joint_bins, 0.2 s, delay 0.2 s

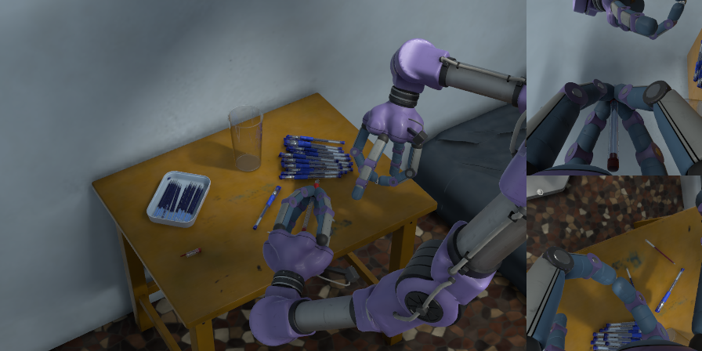R joints 1 9 85 70 -104 28, 485 -203 129, 3 47 -88, 100 3 5, 2, tips 0 -11 162, 122 0 174, 0 10 162, -121 0 174. L joints 17 -1 33 143 -105 -61, 532 -11 223, 25 -94 24, -56 -35 -75, 4, tips 0 11 178, 11 0 179, 0 -12 178, -12 0 178. Camera -64 1067 1420, 40 -61 -68, -85 -53 -3

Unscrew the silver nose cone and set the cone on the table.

125 122 129 109 136 153 0 128 128 128 128 128 128 128 128 128 128 128 128 128 128 128 128 128 128 0 128 128 128 128 128 128 128 128 128 128 128 128
